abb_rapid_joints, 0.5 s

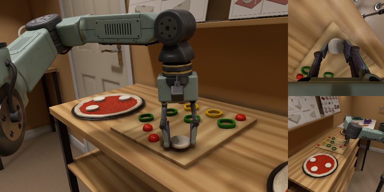R joints -73 107 80 127 71 88 66, 592 44 44, 0 0 -100, -86 52 0, 47. Torso joints 618. Base. Camera 344 -388 300, 35 89 -29, 92 -38 -8
MoveAbsJ [-73.4,106.5,80.3,127.2,71.1,87.5,66.4], vmax, fine, tool0;
g_MoveTo 47.0;
Set_torso [618.2];
Set_base [0.0,0.0,0.0];

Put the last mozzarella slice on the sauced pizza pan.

MoveAbsJ [-73.6,107.6,77.9,126.1,68.7,89.1,66.9], vmax, fine, tool0;
g_MoveTo 45.0;
Set_base [-0.1,0.0,0.0];
